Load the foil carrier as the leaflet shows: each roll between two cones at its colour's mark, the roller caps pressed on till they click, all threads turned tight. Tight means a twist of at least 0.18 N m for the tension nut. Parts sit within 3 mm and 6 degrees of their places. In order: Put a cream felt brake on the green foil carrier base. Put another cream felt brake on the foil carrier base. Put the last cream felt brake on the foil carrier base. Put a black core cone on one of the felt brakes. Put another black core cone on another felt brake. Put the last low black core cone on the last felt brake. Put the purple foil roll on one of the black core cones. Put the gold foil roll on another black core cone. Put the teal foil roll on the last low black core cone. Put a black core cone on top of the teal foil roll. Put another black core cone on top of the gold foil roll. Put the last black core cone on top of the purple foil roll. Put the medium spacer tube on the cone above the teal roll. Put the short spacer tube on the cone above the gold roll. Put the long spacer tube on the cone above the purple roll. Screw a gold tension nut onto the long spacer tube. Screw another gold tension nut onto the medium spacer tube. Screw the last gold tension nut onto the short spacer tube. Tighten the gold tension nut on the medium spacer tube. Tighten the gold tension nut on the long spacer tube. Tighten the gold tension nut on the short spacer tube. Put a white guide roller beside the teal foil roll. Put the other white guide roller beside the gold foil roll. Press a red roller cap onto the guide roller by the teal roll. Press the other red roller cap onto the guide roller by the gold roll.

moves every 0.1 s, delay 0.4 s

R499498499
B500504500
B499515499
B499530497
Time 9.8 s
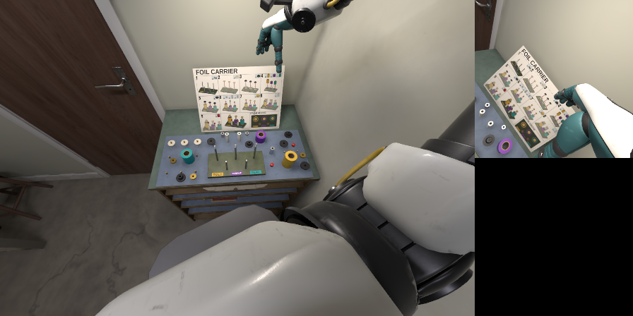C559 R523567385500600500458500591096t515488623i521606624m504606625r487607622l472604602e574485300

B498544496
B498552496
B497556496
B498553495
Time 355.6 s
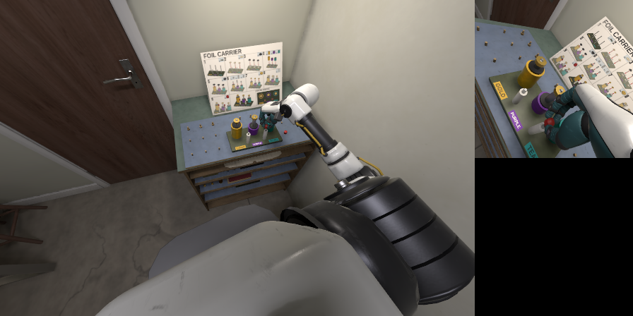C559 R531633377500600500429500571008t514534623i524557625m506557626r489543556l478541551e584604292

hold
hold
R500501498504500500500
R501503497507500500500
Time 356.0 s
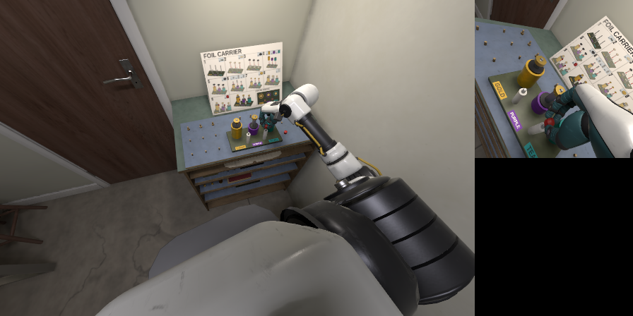C559 R531634377500600500429500571008t514534623i524557625m506557626r489543556l478541551e584604292

R501503496506500500500
R500501498
R499502500
R499504500
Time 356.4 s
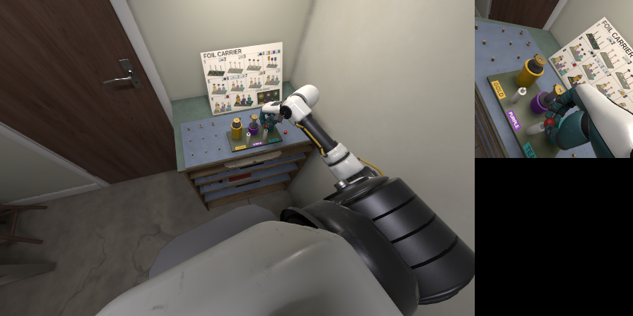C559 R532634377500600503429498571008t514534623i524557625m506557626r489543556l478541551e585604291

R499505500
R499504499
hold
Rt501510498m500494497
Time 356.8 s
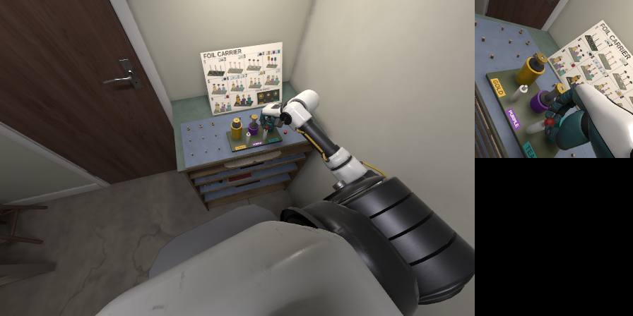C559 R532636377500600507429495571008t514534623i524557625m506557626r489543556l478541551e587604288

hold
hold
R499499500
Rt503518493i498492497m500491495r500500501
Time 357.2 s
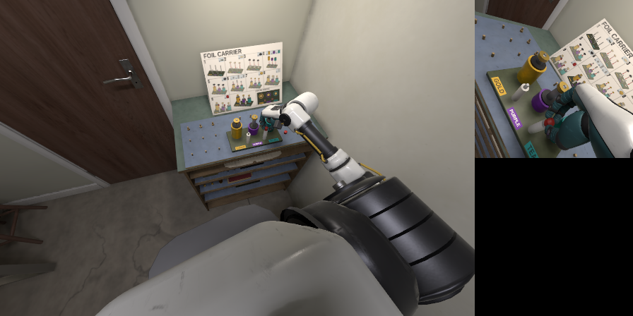C559 R532638377500600507429495571008t514534623i524557625m506557626r489543556l478541551e586605288

R499499500t504526489i497487495m499487493
R499499500t504527489
R499500500i497486495m499487493r500500499
R499500500i497485494
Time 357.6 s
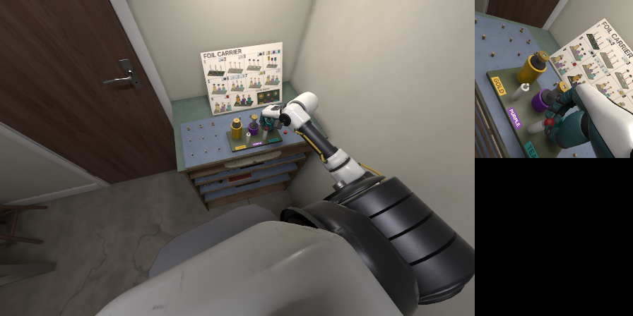C559 R532638377500600507429495571008t514534624i524557625m506556625r489543556l478541551e586605288

R499502500
R499503500
R499504500
R499504500
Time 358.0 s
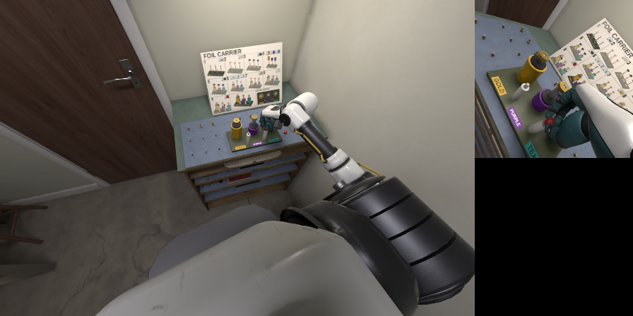C559 R532638377500600507429495571005t515536624i524557625m504555624r490543556l478541551e586605288

R499504500
R499505501
hold
hold
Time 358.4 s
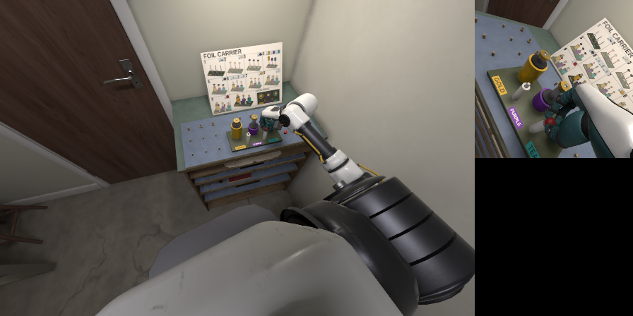C559 R532639377500600507429495571005t515536624i524557625m504554624r490543556l478541551e585605288

R499500500
R499497500t503526488m501490495
R499496500
R499496501
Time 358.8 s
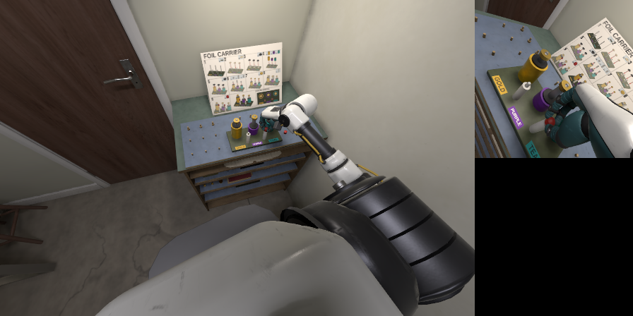C559 R532639378500600507429495571005t515536624i524557625m504554624r490543556l478541551e585606288

R499496500
hold
hold
R499495500t501519493i497488496m500492496
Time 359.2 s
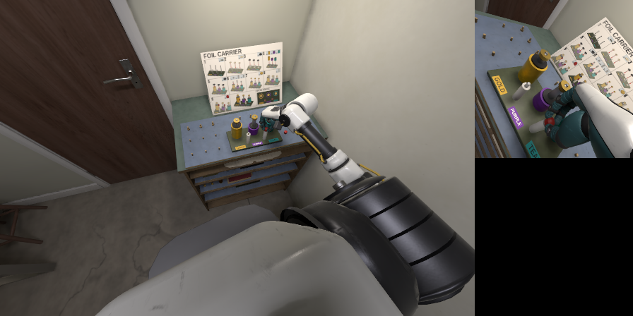C559 R532639377500600507429495571005t515536624i524557625m505555624r490543556l478541551e585605287

R499493500t500507498i499496499m500497499
R500485501t500499500i500501500m500501500
R502476502500501500500t500497500i500503500m500503500
R509468503499502500500t500495500i500505500m500506500
R517467506499503500500t500491501i500509500m500511501r500500503l500500503
R528470511499504500500m501509500r500499504l500499503
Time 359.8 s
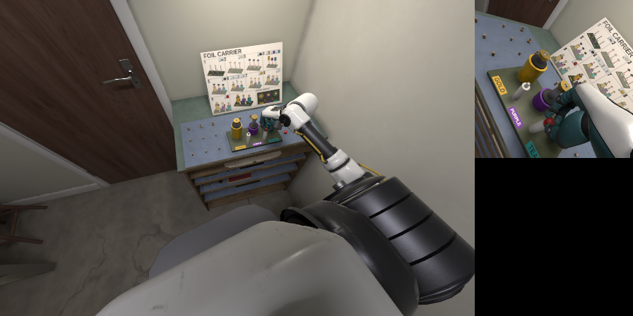C559 R532638377500600507429495571006t515535624i524558626m504555625r490543556l478541551e586605287

R536479514498505500500r500498507l501498506
R540490516498505500500m502503500l501499503
R538502515498504500500r500500503l500500503
R532516513499503500500r500500502l500500502
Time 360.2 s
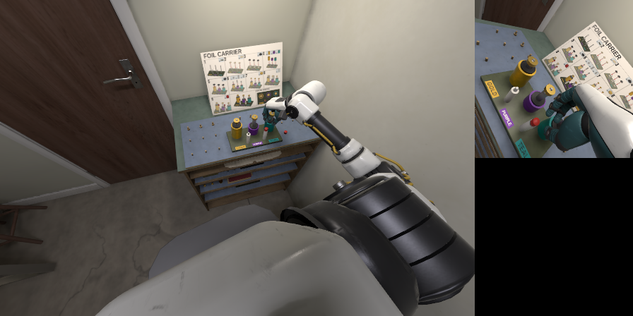C559 R536627379500600506431495572016t515531624i524563626m504561625r490543557l478541552e594594292

R525528511499504500500r500500502
R517541507498504500500
R511548504498505500500l501500501
R504547501499504500500r500499501
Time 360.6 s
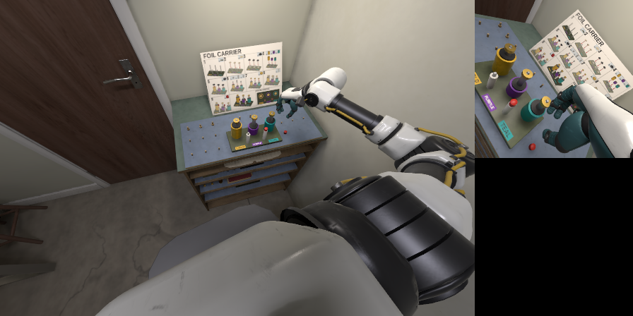C559 R551623385500600504436497577025t515527624i524567626m506567625r490541563l478540557e605573294

R501540500499503499500
R499527500500502499500
R499515500
Rl500499501
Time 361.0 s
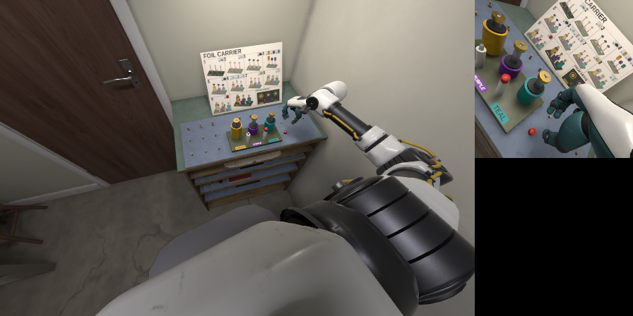C559 R560638388499600501440499580026t515526624i524567626m507567625r490541565l478540558e599587292

R500501499
R499498499
hold
R499499499
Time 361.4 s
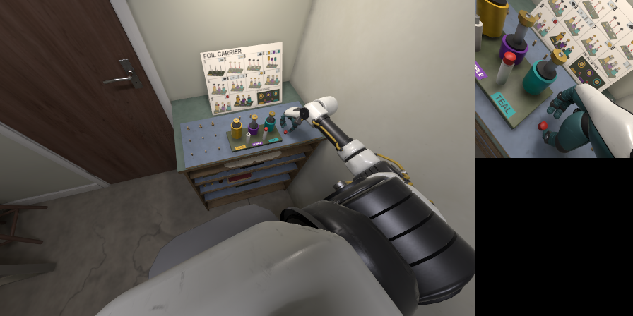C559 R560651389500600500443500582026t515526624i524567626m507567625r490540566l479540559e592597291

R500506499
R500512499
R499513500
R499510500
hold
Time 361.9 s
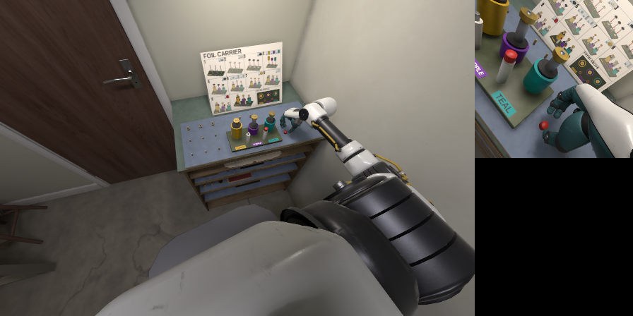C559 R560652389500600501443500582026t515526624i524567626m507567625r490540566l479539560e591597291

R500501499
hold
hold
R499498499t500505500i500494500m500495500
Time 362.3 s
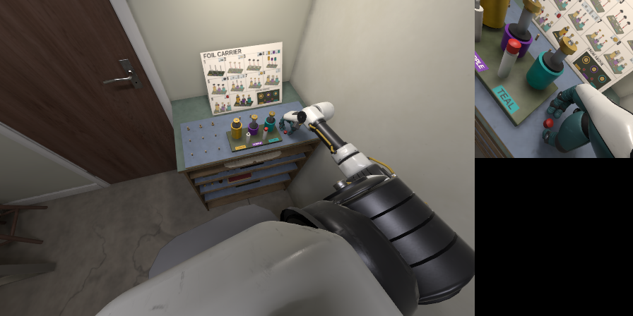C559 R561657389500600500443500582026t515526624i524567626m507567625r490540566l479539560e588600291

hold
R499498499t500505500i500494500m500495500
Rt500505500i500494500m500495500
Rt500505500i500495500m500495500
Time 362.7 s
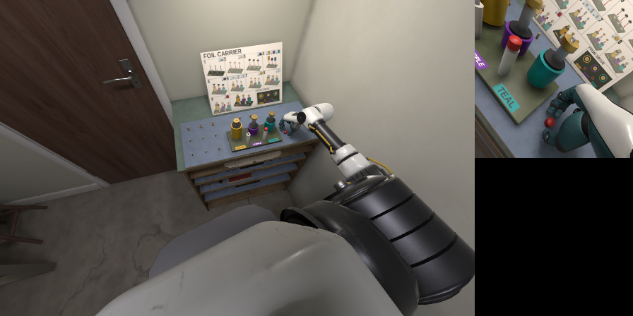C559 R561658389500600500443500582026t515527624i524567626m507567625r490540566l479539560e588601291

Rt500505500m500495500
Rt500503499i499498499m500499499
Rt501507497i499496498m500498498r500501498l500501498
Rt501511496i498494498m499497498r500500497l501500497
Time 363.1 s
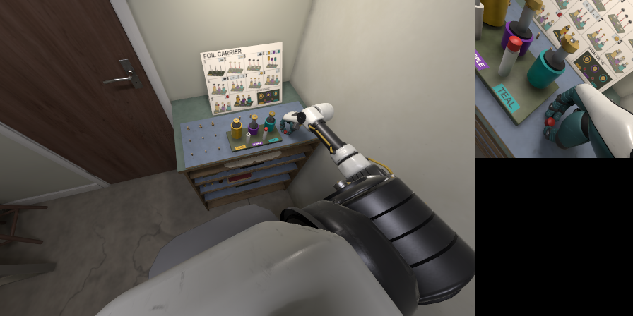C559 R561658389500600500443500582012t515533625i524559626m507561625r490540566l479539560e588601291

Rl501501497
Ri499493498m500495498r500500497l501501497
Rm500495498r500500497
Rl500500498
